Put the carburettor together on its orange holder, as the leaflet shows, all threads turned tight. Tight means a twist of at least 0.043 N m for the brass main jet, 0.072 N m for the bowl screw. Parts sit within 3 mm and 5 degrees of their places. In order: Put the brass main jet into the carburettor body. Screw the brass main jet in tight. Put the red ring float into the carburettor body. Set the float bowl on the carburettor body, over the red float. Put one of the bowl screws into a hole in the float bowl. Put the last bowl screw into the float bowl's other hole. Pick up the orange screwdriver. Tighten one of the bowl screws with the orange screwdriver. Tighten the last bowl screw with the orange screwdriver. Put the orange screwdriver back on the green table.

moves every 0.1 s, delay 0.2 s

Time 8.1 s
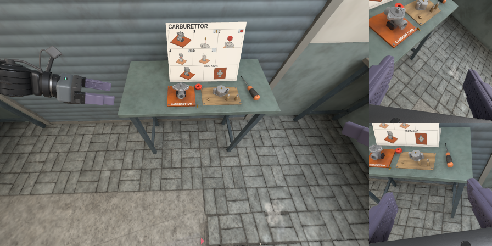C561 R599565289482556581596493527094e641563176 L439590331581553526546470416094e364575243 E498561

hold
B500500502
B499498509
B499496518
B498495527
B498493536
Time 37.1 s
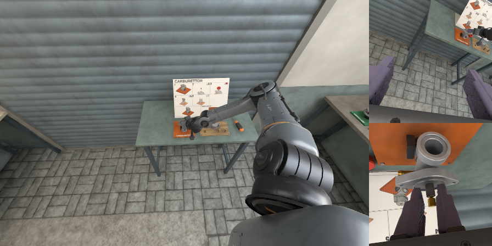C552 R499689398473569567407500463020e578589348 L383591217514553584595470503094e428576110 E435552

R499499501495494493500
R499500502491487486500
R500501503485480477500
R499499503480474473500
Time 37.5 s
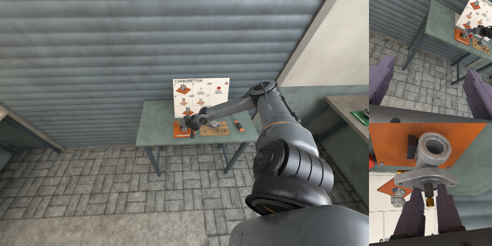C552 R498690398475577559412507453020e577588349 L383591217514553584595470503094e428576110 E435552

R499498502477470474500
R500498500477468478500
R500498499479467482500
R499498499482464486500
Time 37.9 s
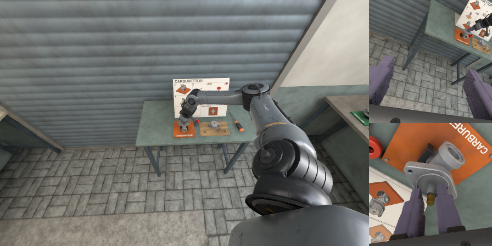C552 R498689400490597522446513417020e565594350 L383591217514553584595470503094e428576110 E435552

R498498498488458490500
R499499499494451494500
R501500500498448497500
R500500501500446499500
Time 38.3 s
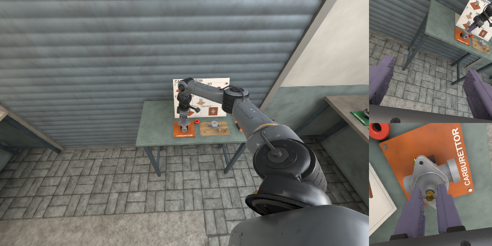C552 R498688399499600500507500400020e548596351 L383591217514553584595470503094e428576110 E435552

R500500501501445500500
R500501500500446500500
R501501500500446500500
R500500500500446500500
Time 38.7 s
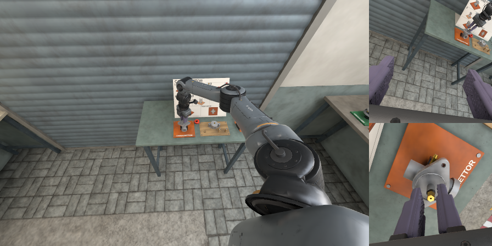C552 R498688399500600500578500437020e547594352 L383591217514553584595470503094e428576110 E435552

R500500500500446500500
R499500500500445500500
R500500500500445500500e500491502
R500500500500446500500
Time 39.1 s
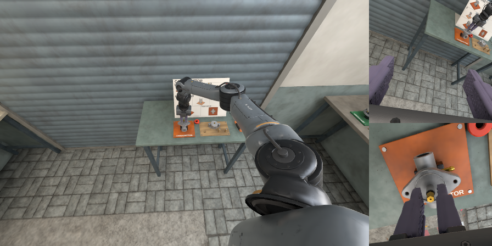C552 R498688399500600500600500504020e546592352 L383591217514553584595470503094e428576110 E435552

R500500500500446500500
R500500500500446500500
R500500500500446500500
R500500501500446500500
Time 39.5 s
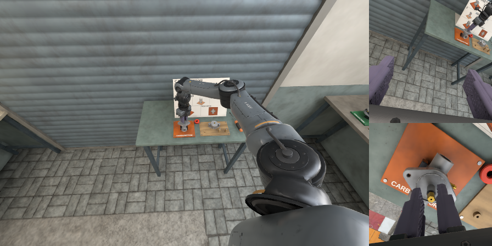C552 R498688399500600500556500583020e546588353 L383591217514553584595470503094e428576110 E435552

R500500500500447501500
R500500500500453500500
R500500500500466500500
R499500500500479500487
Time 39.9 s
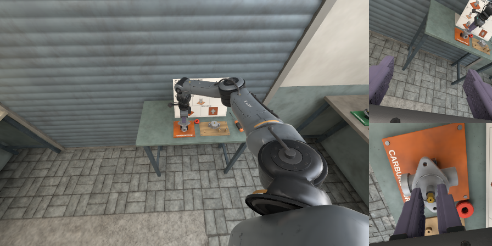C552 R498688399500600500490500599020e546587353 L383591217514553584595470503094e428576110 E435552

R500500500500490500500
R500500500
hold
hold
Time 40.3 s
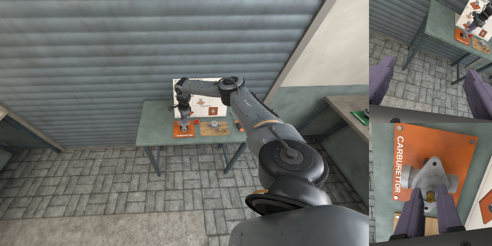C552 R498688399500600500463500593020e545586354 L383591217514553584595470503094e428576110 E435552

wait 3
R500500500500500500497
hold
hold
R500500500500514500500
R500500500500530500500
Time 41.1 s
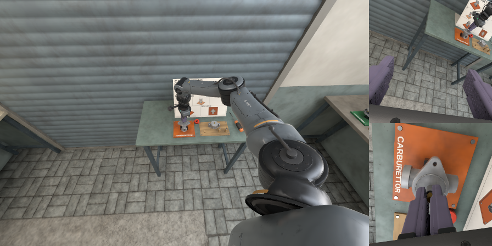C552 R498688399500600500463500593008e545586354 L383591217514553584595470503094e428576110 E435552

R500500500500542500500
R500500500500549500500
R500500500500553500500
R500500500500554500500
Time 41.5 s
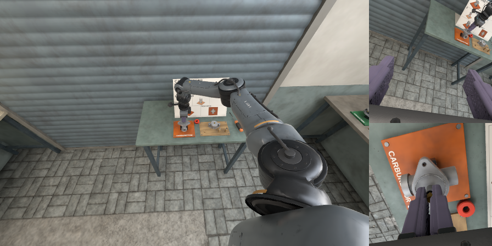C552 R498688399500600500511500599008e546587353 L383591217514553584595470503094e428576110 E435552

R500500500500553500500
R500500500500553500500
R500500499500553500500
R500500499500553500500
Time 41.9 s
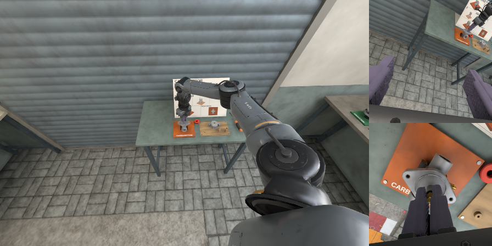C552 R498688400500600500585500552008e546590353 L383591217514553584595470503094e428576110 E435552

R500500499500553500500
R500500499500554500500
R500500499500553500500
R499500499500553500500
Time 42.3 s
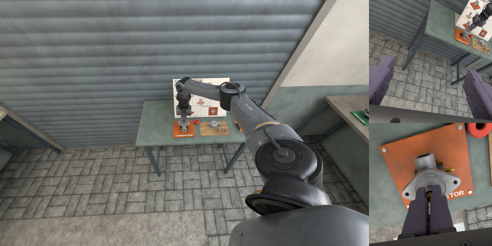C552 R498688400500600500599500484008e547592352 L383591217514553584595470503094e428576110 E435552

R499500499500553500500e500502499
R499500499500553501500
R499500499500553501500
R499500500500553500500
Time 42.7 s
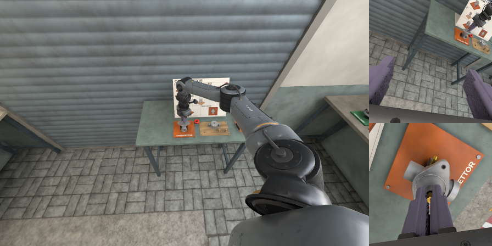C552 R498688399500600500548500412008e547594351 L383591217514553584595470503094e428576110 E435552

R499500500499553500500
R499500500500553501500
R499500500500554501500
R499500500500554500500
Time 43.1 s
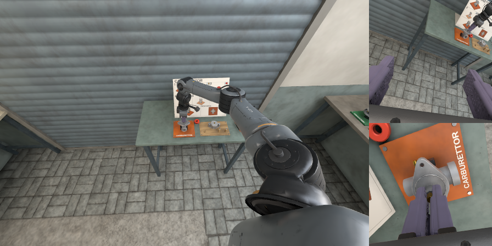C552 R498688399500600500479500402008e547596351 L383591217514553584595470503094e428576110 E435552

R499500500500553500500
R499500500500553501500
R499500500500553501500
R499500500500552500500
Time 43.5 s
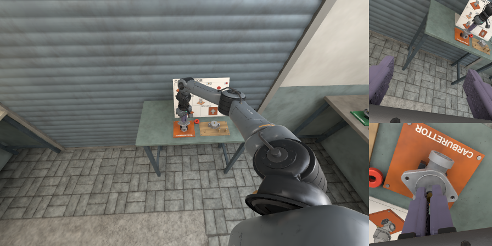C552 R498688399500600500410500457008e547599350 L383591217514553584595470503094e428576110 E435552

R499500500500545500500
R500500500500535500509
R500500500500521501500
hold
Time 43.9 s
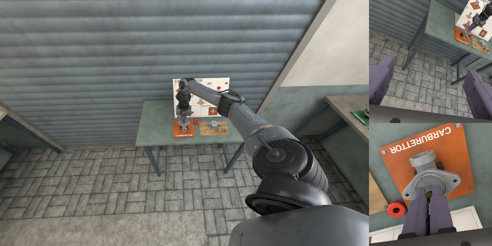C552 R498688399500600500403500523008e547601349 L383591217514553584595470503094e428576110 E435552

hold
R500500501500497500500
R500500501500486499500
R500500500500472500500
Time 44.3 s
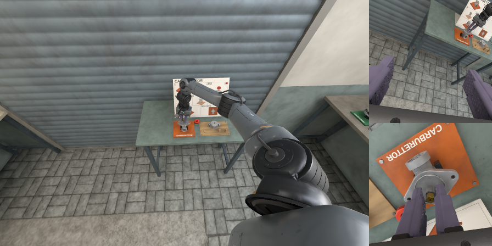C552 R498688399499600500404499529017e547601349 L383590217514553584595470503094e428576110 E435552

R500500500500460500500
R501500500500452500500
R499500500500449500500
R500500500500448500500e500491503
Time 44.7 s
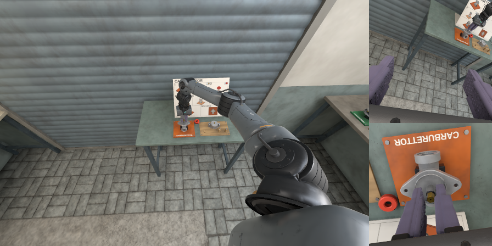C552 R498688399500600500404500472017e547600350 L383591217514553584595470503094e428576110 E435552

R500500500500448500500
R500499500500449500500
R500500500500449500500
R500500500500448500500
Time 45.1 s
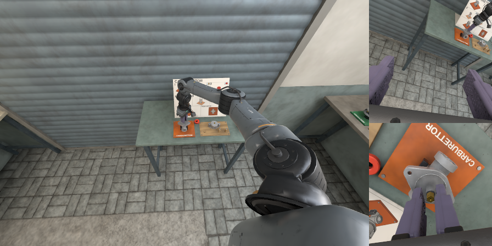C552 R498688399500600500452500412017e547597351 L383591217514553584595470503094e428576110 E435552

R500500500500448500500
R500500500500448500500
R500500500500448500500
R500499500501448500500
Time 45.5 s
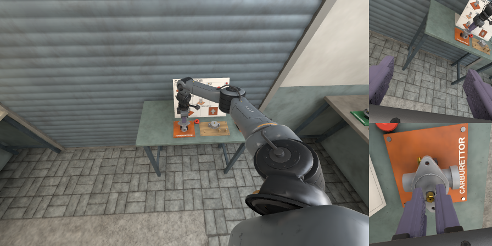C552 R498688399500600500529500404017e547595351 L383591217514553584595470503094e428576110 E435552

R500499500500448500500
R500500500500448500500
R499500500500449500500
R500500500500449500500
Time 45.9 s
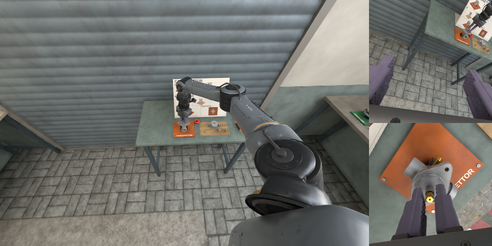C552 R498688399500600500588500453017e547593352 L383591217514553584595470503094e428576110 E435552

R500500500500448500500
R500500500500448500500
R500500500500448500500
R500500501500448500500
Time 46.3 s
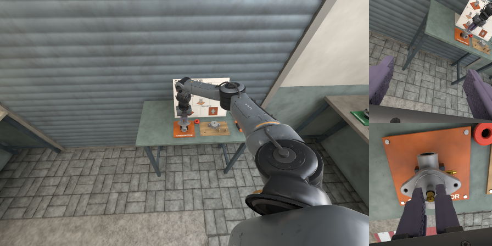C552 R498688399500600500596500529017e546591352 L383591217514553584595470503094e428576110 E435552

R500499500500448500500
R500500500500449500500
R500500500500449500500
R500500500500449500500
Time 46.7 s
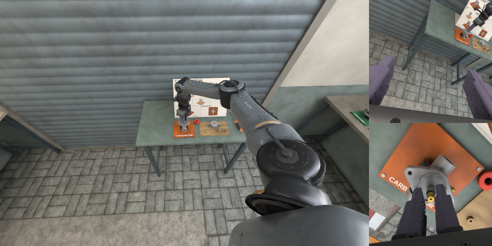C552 R498688399500600500547500588017e546589353 L383591217514553584595470503094e428576110 E435552

R500500500500456500500
R500500500500466500500
R500500500500481500500
R500500500500493500500
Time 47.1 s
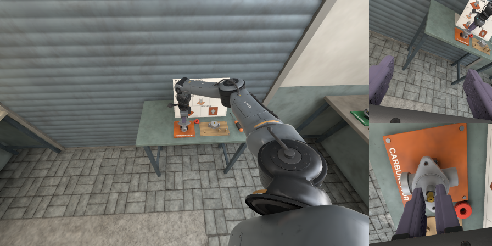C552 R498688399500600500483500599017e546587353 L383591217514553584595470503094e428576110 E435552

hold
R500500500500500500490
hold
hold
hold
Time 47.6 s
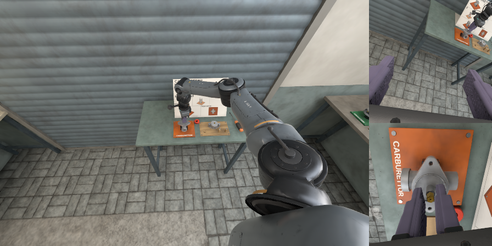C552 R498688399500600500477500597017e546587353 L383591217514553584595470503094e428576110 E435552

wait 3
R500500500500500500497
hold
hold
R500500500500514500500
R500500500500530500500
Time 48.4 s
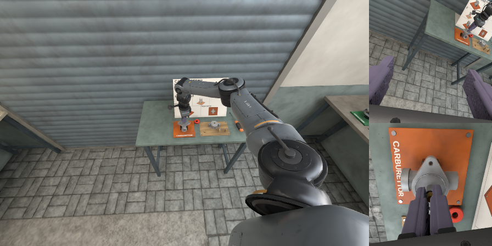C552 R498688399500600500477500597008e546587353 L383591217514553584595470503094e428576110 E435552

R500500500500541500500e501500499
R500500500500548500500
R500500500500551500500
R500500500500552501500
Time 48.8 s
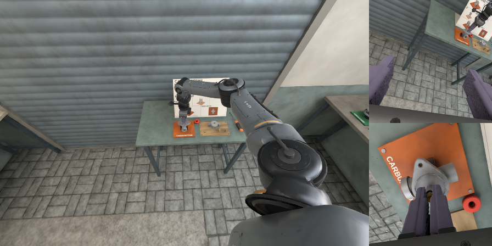C552 R498688399500600500534500594008e546588353 L383591217514553584595470503094e428576110 E435552

R500500500500552501500
R500500500500552500500
R500500500500552500500
R500500500500552500500
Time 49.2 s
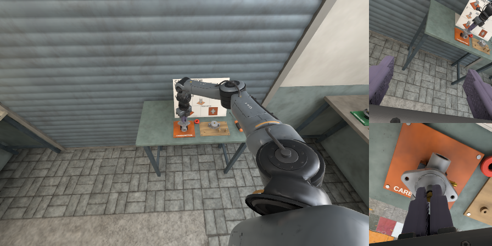C552 R498688399500600500591500542008e546590353 L383591217514553584595470503094e428576110 E435552

R500500500500552500500
R500500500500552500500
R500500500500552500500
R500500500500552500500
